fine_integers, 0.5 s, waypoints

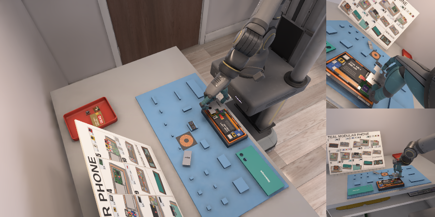R 362 177 882, -1 14 -99, 100 -2 -2, 30, tips 13 10 92, 13 68 91, 6 37 54. Base. Camera 684 509 1490, -23 -54 -81, -89 45 -4
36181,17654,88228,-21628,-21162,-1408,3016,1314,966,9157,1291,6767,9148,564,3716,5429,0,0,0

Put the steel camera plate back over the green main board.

34927,18177,86126,-21195,-21468,-1375,1467,1287,1307,9064,1406,6335,9074,566,3724,5430,11,-15,1
